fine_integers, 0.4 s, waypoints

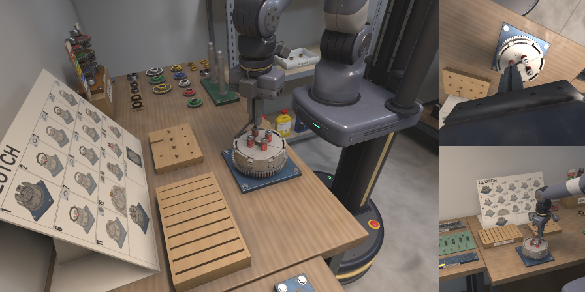R 418 161 1005, 1 1 -100, -62 79 0, 4. Base. Camera 635 631 1344, -20 -75 -63, -95 31 -8
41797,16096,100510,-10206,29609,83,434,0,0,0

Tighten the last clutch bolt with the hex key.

41797,16096,102310,-19582,24476,42,33,-6,-10,0
